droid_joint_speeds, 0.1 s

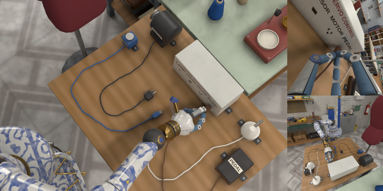R joints 54 74 70 88 -124 19 122, 783 -87 58, 85 17 -49, 39 -83 39, 4, tips 0 -6 145, 10 5 147, -8 10 147. Torso joints 451. Base. Camera 423 -347 1397, 14 29 -95, 90 -43 0

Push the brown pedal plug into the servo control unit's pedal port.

[-0.14, -0.13, -0.18, -0.13, 0.09, -0.14, 0.09, 1.00, 0.000, 0.000, 0.000, 0.000, 0.000, 0.000, 0.000, 0.000, 0.000, -0.003, 0.000, 0.000, 0.00]
